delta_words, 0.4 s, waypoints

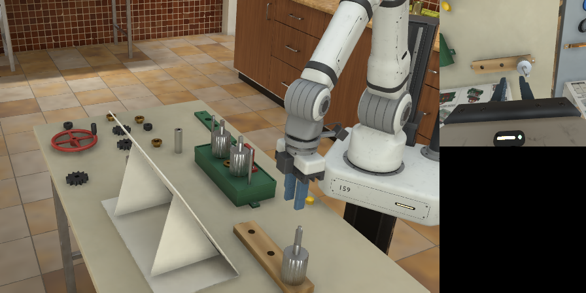R 178 574 867, 0 100 1, 43 1 -90, 28. Base. Camera 776, 2 47 89, 100 -4 0

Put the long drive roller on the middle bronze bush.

R right 12 down 1 near 38 cw 1 B500500500
